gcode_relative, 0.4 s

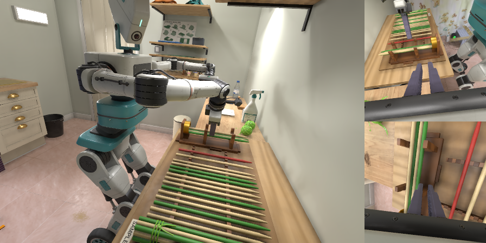R 515 -24 114, 1 43 -90, 0 -90 -43, 13. L 441 282 217, -2 -82 -58, -100 3 0, 16. Base. Camera 495 -810 467, -16 91 -38, 98 20 8

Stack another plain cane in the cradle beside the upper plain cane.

T1 G91 G1 X-26.3 Y-75.2 Z-26.6 A-14.3 B0.4 C-0.2 S13.4
